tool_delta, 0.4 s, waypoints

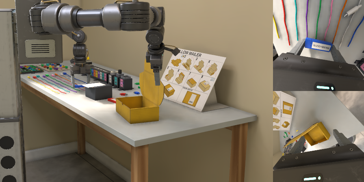R 96 359 1809, 10 90 43, -10 44 -89, 96. L -328 555 2490, 0 100 0, 89 -1 45, 83. Base. Camera 595, 0 23 97, 100 -1 0

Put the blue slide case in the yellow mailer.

R499500499 L399559427501500538497 B500500500
